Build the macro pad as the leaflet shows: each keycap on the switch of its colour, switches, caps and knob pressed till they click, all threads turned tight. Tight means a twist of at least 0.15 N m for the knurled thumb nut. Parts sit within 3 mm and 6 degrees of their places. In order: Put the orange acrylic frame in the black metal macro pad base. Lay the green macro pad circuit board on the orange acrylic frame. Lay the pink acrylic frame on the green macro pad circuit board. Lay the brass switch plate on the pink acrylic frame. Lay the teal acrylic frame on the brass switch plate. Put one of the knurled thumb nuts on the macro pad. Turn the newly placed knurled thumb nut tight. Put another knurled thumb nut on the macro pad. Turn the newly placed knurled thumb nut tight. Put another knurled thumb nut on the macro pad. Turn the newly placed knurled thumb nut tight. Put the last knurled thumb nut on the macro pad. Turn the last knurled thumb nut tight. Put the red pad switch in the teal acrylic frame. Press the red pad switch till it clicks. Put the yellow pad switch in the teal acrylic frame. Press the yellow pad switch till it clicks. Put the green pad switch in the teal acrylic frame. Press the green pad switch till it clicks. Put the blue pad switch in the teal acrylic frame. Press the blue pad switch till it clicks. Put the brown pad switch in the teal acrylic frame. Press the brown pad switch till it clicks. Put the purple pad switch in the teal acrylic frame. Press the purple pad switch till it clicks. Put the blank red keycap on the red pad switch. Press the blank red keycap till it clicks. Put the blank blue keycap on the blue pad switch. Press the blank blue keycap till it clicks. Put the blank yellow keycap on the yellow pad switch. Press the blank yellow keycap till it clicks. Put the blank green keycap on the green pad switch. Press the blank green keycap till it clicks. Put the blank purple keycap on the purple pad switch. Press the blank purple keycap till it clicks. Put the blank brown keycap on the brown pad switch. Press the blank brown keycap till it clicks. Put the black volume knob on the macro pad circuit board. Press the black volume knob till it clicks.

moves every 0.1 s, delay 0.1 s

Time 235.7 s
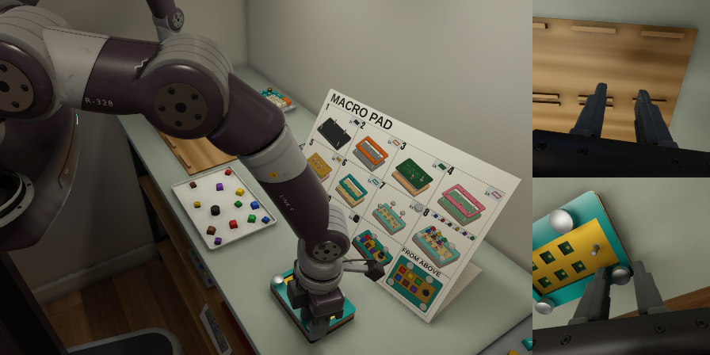C539 R522660347500600500528500404028e480546348 L438641522500600500459500591036e419522494

hold
R499497500500499500500
R498485504500495500500
R495475510500490500500
R488480529500479500500
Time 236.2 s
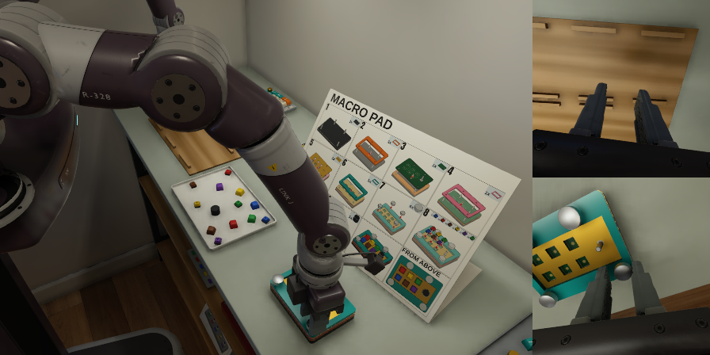C539 R521654349501600500535499406028e479541349 L438641521500600500459500591036e419522494

R481491547501470501500
R478497556501466501500
R478499558500465500500
R477500558500465500500
R477499557501465500500
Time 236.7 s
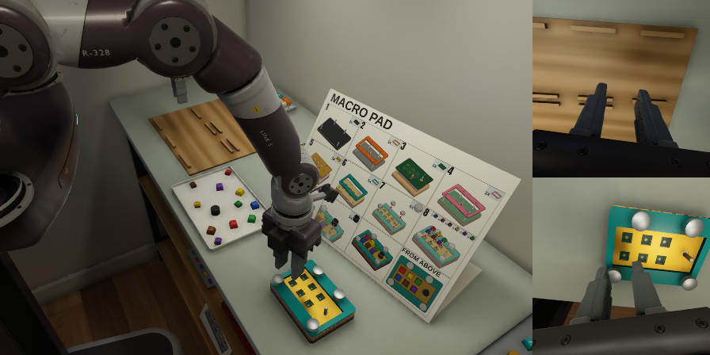C539 R510652379501600499583499444028e474536368 L438642522500600500459500591036e419523494

R477500557501465501500
R477500558501465501500
R478500558501465501500
R478500558501465501500
R478500558501465501500
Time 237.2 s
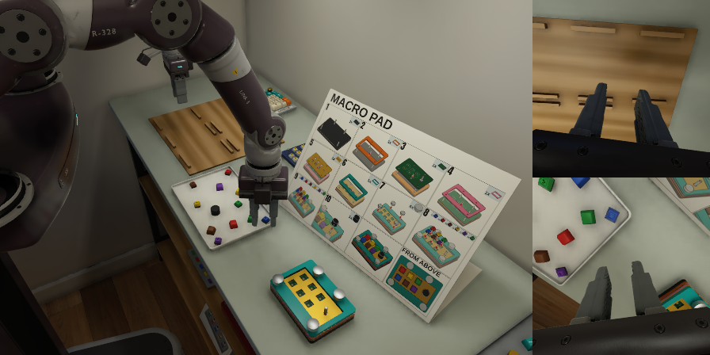C539 R498652411500600499600500507028e465538389 L438642522500600500459500591036e419522494

R478500558501465500500
R478499558502465500500
R477499558501465501500
R478500558501465501500
R479501557501465501500
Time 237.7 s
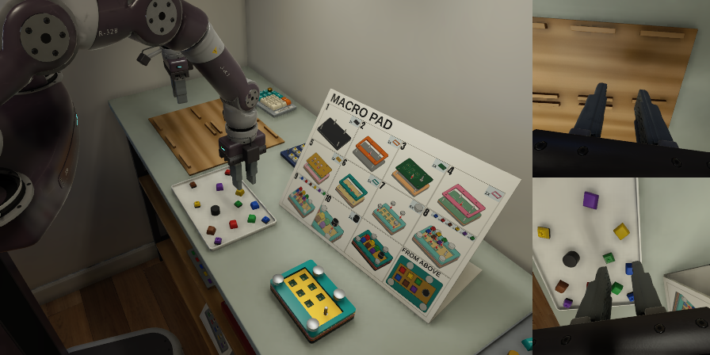C539 R486652442500600499575500566028e455545406 L438641522500600500459500591036e419522494

R479506555501464500500
R481512549501466500500
R487518532501475501500
R493521515502485501500
R498515505502493500500
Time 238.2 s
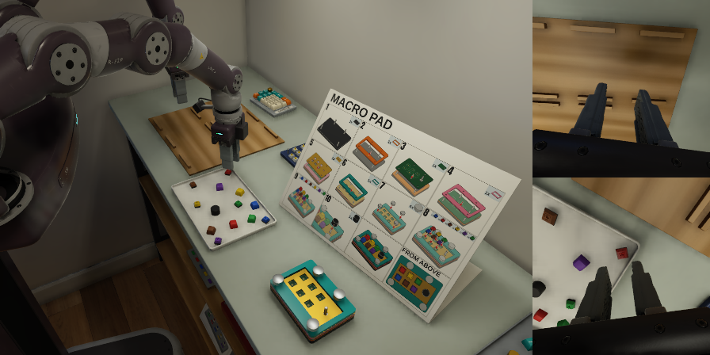C539 R478660464500600499532501595028e448563415 L438642522500600500459500591036e419522494

hold
hold
hold
R497500498500503500484
R496502498500505500500
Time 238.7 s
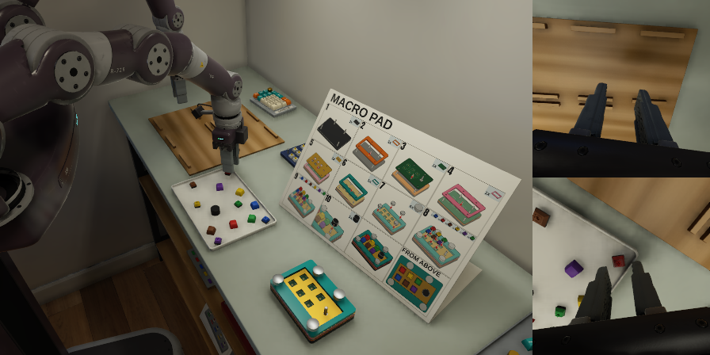C539 R478661464500600500532500595016e448565415 L438641522500600500459500591036e419522494

R498503498
R499503498
R499503499500501500500
R499503499
R499502498
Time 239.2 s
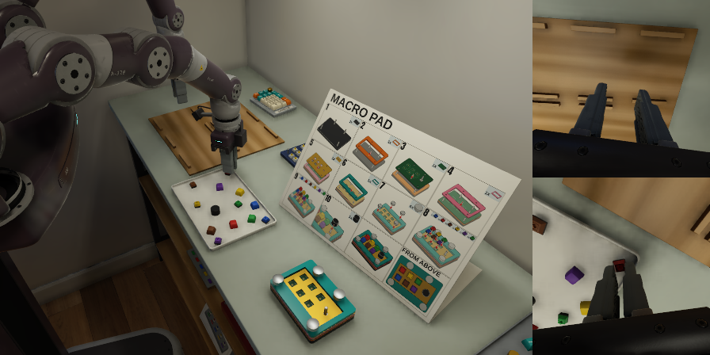C539 R477664464500600500535500594012e447567415 L438641522500600500459500591036e419522494

hold
hold
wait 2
R499499499501500500488
hold
hold
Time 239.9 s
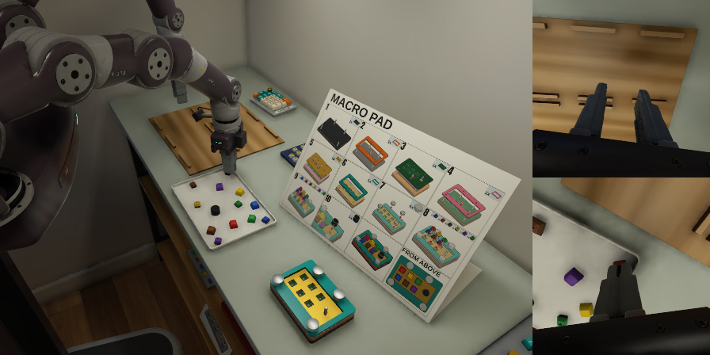C539 R477664464500600500535500594003e448567415 L438641522500600500459500591036e419522494

hold
R499497498
R500485496500504500500
R503472490500510500500
R511471474499522500500
R518479457499534500500
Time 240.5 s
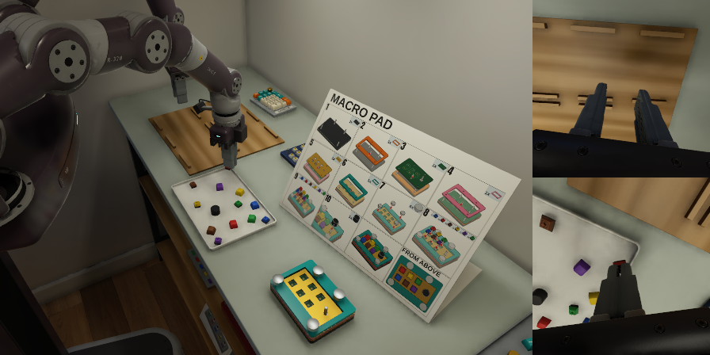C539 R480655459500600500551500586003e449555413 L438642522500600500459500591036e419522494

R523488447500540500500
R525495442499540500500
R526498441499539500500
R526499441499540500500
R526499441499540500500
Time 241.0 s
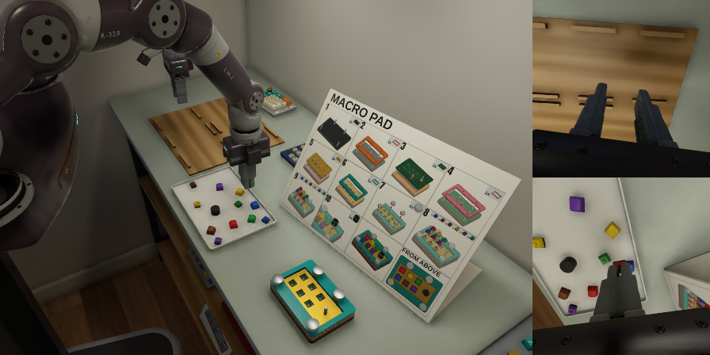C539 R493653429499600501596500529003e460542398 L438641522500600500459500591036e419522494

R525499441499539499500
R525500441499540499500
R526500441499540500500
R526499441499540500500
R526499441499540500500
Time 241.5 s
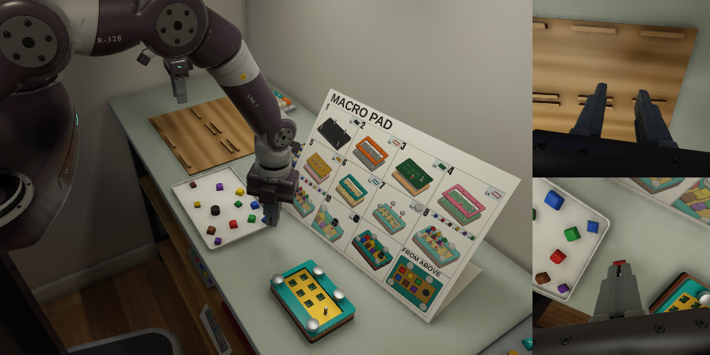C539 R508653398500600501590501456003e471539380 L438641522500600500459500591036e419522494

R526500442499539500500
R524501446499536499500
R517507461499527499500
R509512478499516500500
R503509491499507500500
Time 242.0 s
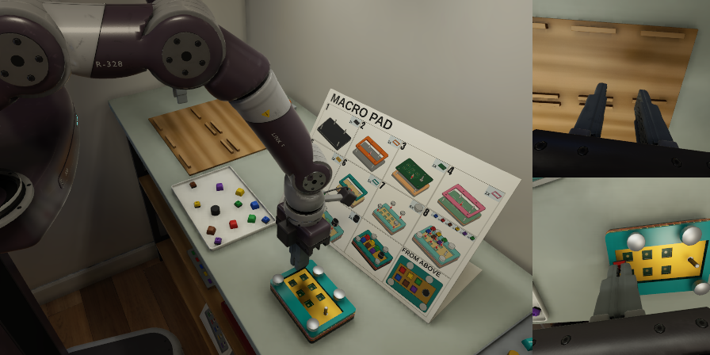C539 R518656375499600501554501416003e477543365 L438641521500600500459500591036e419522494

R501503497
hold
hold
R499501499
R500503499
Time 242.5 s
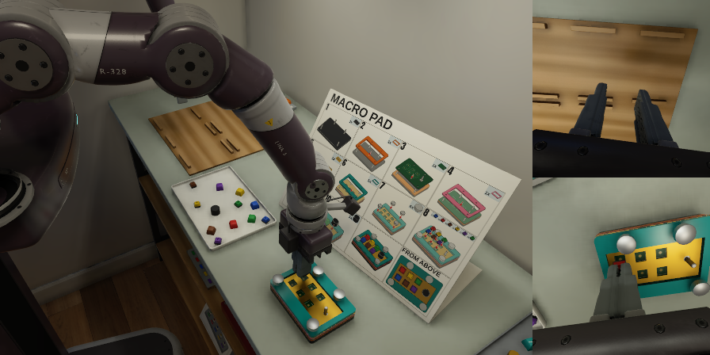C539 R518657375500600500552500415003e478544365 L438641522500600500459500591036e419522494

R500505500
R499505500
R499504499
R500503499
R500503499
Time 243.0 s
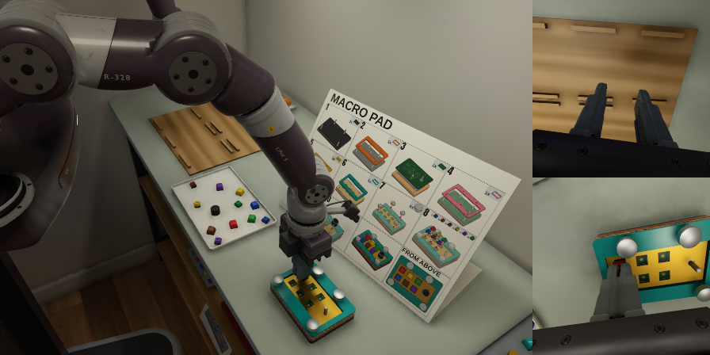C539 R519660375500600500552500415003e478546365 L438641522500600500459500591036e419522494

R499503499
hold
hold
hold
R499503499
R499507499
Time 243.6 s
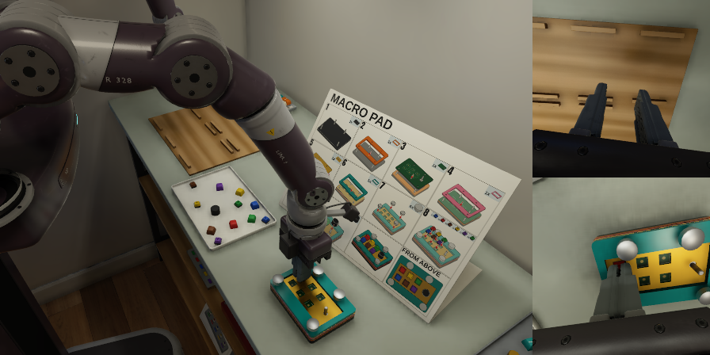C539 R519661375500600500552500415003e479547365 L438641522500600500459500591036e419522494

R499509499
R499511499500501500500
R499512499
R499510499
R499503499
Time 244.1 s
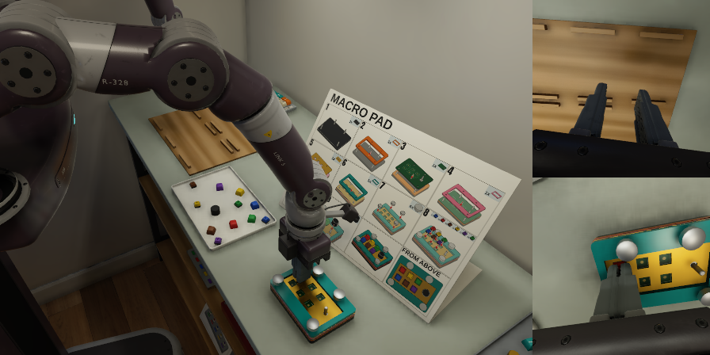C539 R519661375501600500551500414003e479548365 L438641522500600500459500591036e419523494

R499496499
R499495499
hold
R499496499
hold
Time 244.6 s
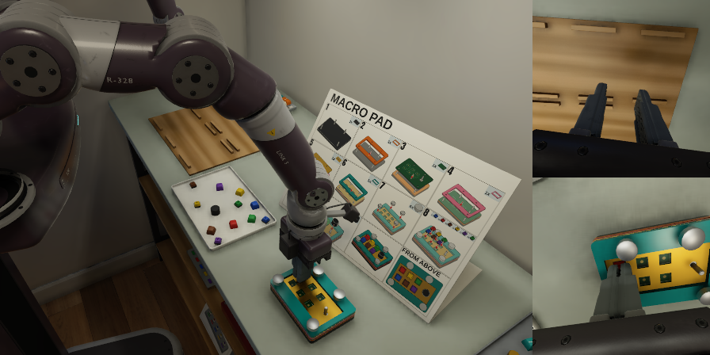C539 R519661375500600500551500414003e478547365 L438641522500600500459500591036e419522494

hold
hold
R499496499500500500510
hold
hold
hold
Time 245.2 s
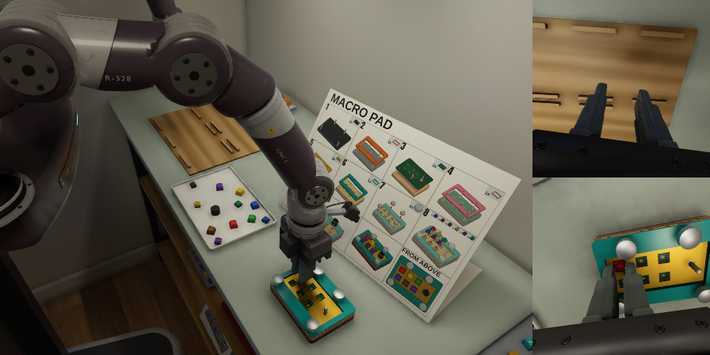C539 R519660375500600500551500414013e478546365 L438641522500600500459500591036e419522494

R498493501500498500500
R497480503500496500500
R486477512500490500500
R469486527500482500500
R458495538500477500500
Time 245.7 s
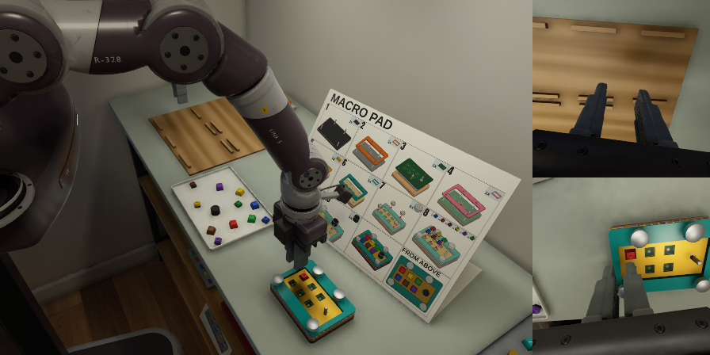C539 R512653381501600500564500423013e474538370 L438641521500600500459500591036e419522494

R455498542500475500500
R455499542500474501500
R455500541501474501500
R455500541501474501500
R455500540501475501500
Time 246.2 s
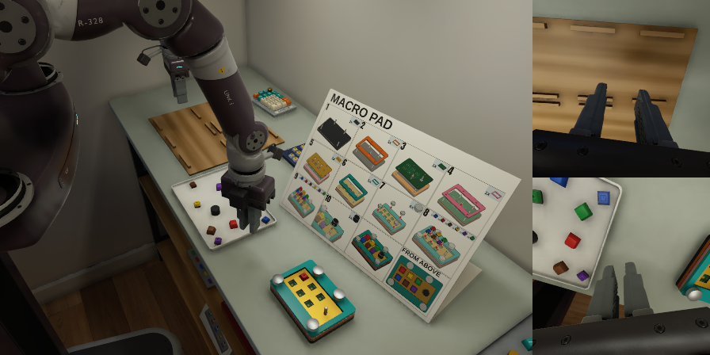C539 R488652405501600500592499462013e462533387 L438642522500600500459500591036e419522494

R455500541501474501500
R455500542500474501500
R456503541500475501500
R459509538501475501500
R468516529501478501500
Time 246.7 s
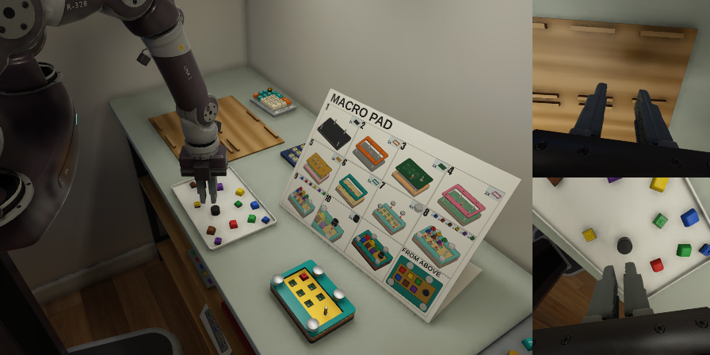C539 R465654427501600499600500509013e446534403 L438642522500600500459500591036e419522494

R481522516501485500500
R492519506501492500500
hold
hold
hold
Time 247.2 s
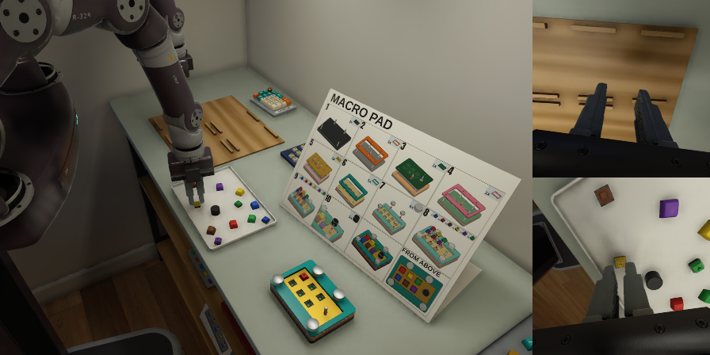C539 R460661432500600500597500524013e444540407 L438641522500600500459500591036e419522494

R499500499
R499502499501501500500
R500504499501502500500
R500506499
R500506500500501500500
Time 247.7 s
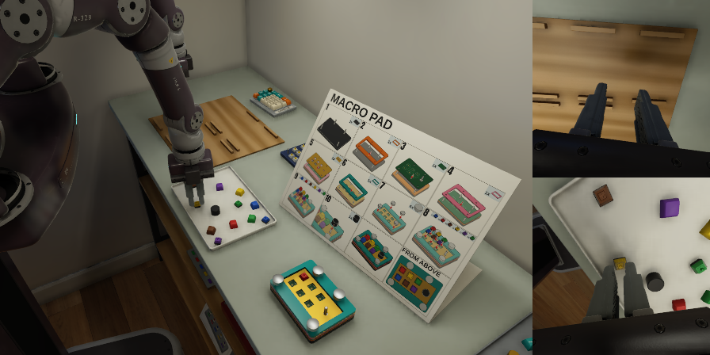C539 R460663432500600500598500522013e444542408 L438641522500600500459500591036e419522494

R499504499
hold
hold
hold
R500498499500500500487
hold
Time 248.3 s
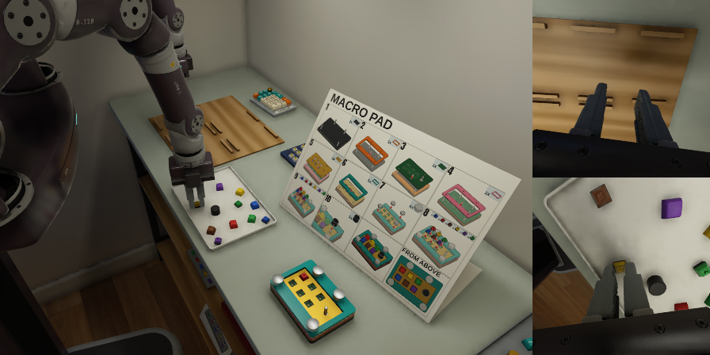C539 R460664432500600500598500521011e444543408 L438641522500600500459500591036e419522494

hold
R499497499
R501486497
R504475493500499500500
R516473482500496501500
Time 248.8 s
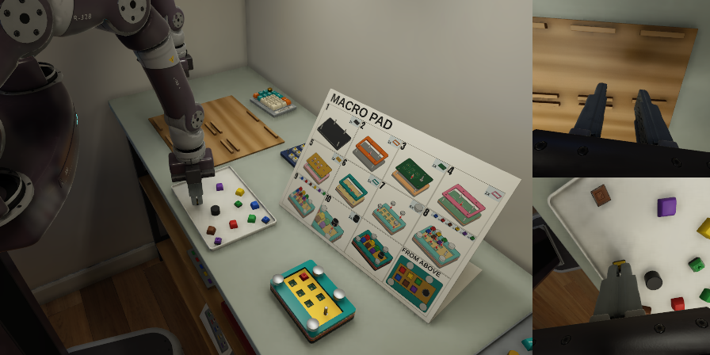C539 R461658431500600500598500522003e444538406 L438642522500600500459500591036e419522494

R528477471500495501500
R536487463500494500500
R540496459500494500500
R542500458500494500500
R541500457499494499500
